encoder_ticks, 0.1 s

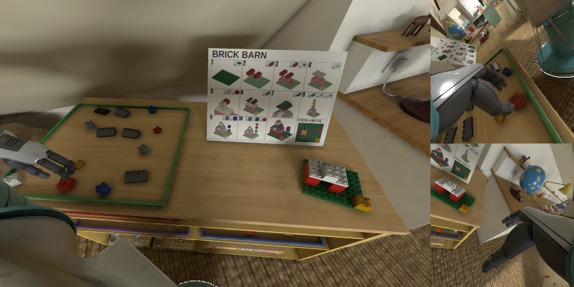R joints 19 82 27 138 78 -88 44, 455 -354 199, 0 0 -100, 100 0 0, 96, tips 15 -12 123, 21 106 124, 4 106 125. L joints 103 139 -98 109 129 -78 -95, 194 526 68, 0 -1 -100, -57 82 -1, 44, tips 15 -17 124, 24 -76 125, 6 -76 125. Torso joints 111. Base. Head 32 49. Camera 230 41 456, 56 35 -76, 53 -85 0
2266,2977,2351,3615,2930,1051,2543,96,15,-12,123,21,106,124,4,106,125,3222,3635,932,3289,3514,1165,969,44,15,-17,124,24,-76,125,6,-76,125,111,0,0,2048,2413,2606

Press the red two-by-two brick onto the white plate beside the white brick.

2266,2977,2351,3615,2930,1050,2543,96,15,-12,123,21,106,124,4,106,125,3224,3631,921,3275,3507,1166,958,44,15,-18,124,24,-76,125,6,-77,125,111,0,0,2048,2412,2606
